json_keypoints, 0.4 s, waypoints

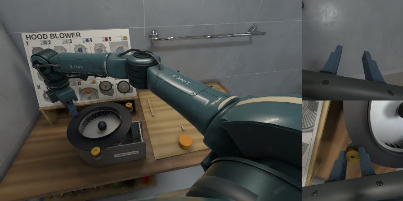R 594 -60 934, -1 1 -100, -99 -14 1, 24. L -144 375 396, -42 -9 -90, -75 59 29, 41. Base. Head -40 40. Camera 94 -55 1315, 59 -49 -64, -64 -77 0
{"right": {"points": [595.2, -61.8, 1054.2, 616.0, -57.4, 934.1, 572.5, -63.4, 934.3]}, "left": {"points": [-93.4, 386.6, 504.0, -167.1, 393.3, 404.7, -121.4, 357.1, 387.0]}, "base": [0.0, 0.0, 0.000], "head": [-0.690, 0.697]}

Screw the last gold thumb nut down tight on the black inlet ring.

{"right": {"points": [595.5, -60.5, 1055.1, 607.3, -70.9, 934.9, 581.7, -48.4, 935.3]}, "left": {"points": [-93.3, 386.7, 503.8, -167.0, 393.4, 404.5, -121.4, 357.0, 386.9]}, "base": [-0.5, 0.3, 0.000]}
